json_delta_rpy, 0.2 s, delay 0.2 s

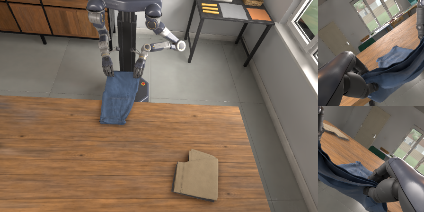R 417 -78 886, 50 22 -84, 83 18 53, 0, tips 17 39 125, 21 55 127, 4 50 126, -12 44 121, -27 49 110. L 415 91 886, 49 -21 -85, -83 18 -53, 0, tips 14 -36 126, 17 -52 126, 4 -50 126, -12 -46 121, -28 -49 109. Base. Camera 1516 119 2044, -58 11 -81, 2 99 12

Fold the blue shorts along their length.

{"base": {"forward": 11.4, "left": 0.1, "turn_left": 0.0}}
